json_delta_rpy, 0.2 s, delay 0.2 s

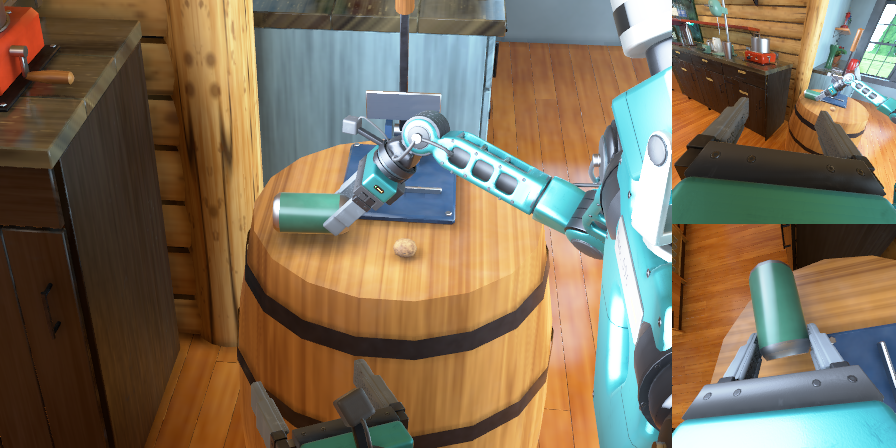R 442 -552 54, 66 -1 -75, -1 -100 0, 64. L 391 92 284, 48 -88 -7, -88 -47 -7, 94. Camera 285 770 943, 10 -82 -57, -99 -11 -1

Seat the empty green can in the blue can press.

{"right": {"position": {"x": -28.5, "y": -29.9, "z": 12.0}, "grip": 0.65}}
